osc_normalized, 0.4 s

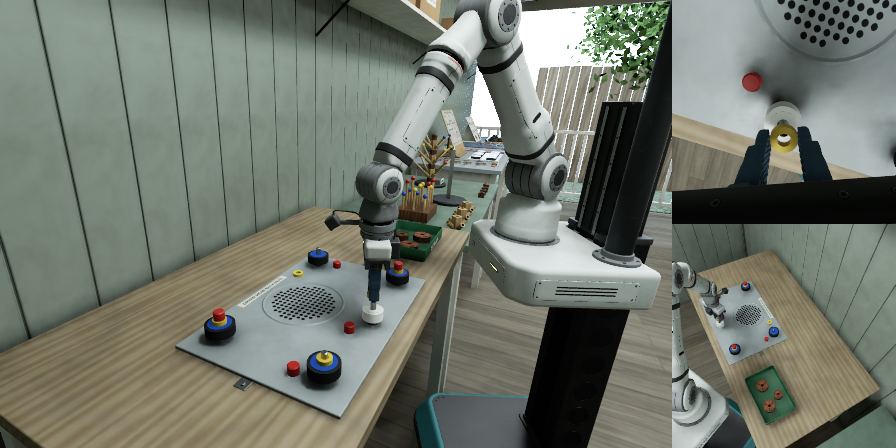R 466 253 76, 0 -1 -100, 0 -100 1, 26. Base. Camera 525 928 448, 3 -95 -32, -100 -3 2

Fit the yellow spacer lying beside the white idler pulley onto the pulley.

[-0.006, 0.002, -0.025, 0.000, 0.000, 0.000, 0.77, 0.000, 0.000, 0.000]
